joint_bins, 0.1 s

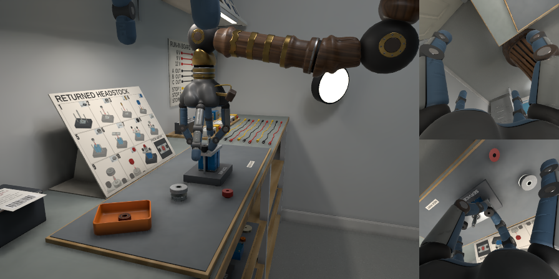R joints 6 2 6 99 0 -100 -13, 540 -341 123, 0 0 -100, 100 2 0, 18, tips 0 -19 179, 131 0 169, 0 19 179, -131 0 169. L joints -66 62 96 120 -63 -99 37, 559 205 368, 0 0 -100, 0 -100 0, 195, tips 0 110 179, 110 0 179, 0 -110 179, -110 0 179. Torso joints 681. Base. Camera 412 435 322, 14 -96 -23, -99 -15 0

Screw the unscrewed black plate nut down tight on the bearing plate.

127 129 129 127 128 127 165 4 128 128 128 126 128 129 128 128 128 130 128 129 128 128 128 128 128 128 128 255 128 128 128 128 128 128 128 128 128 128 128 128 128 128 128 128
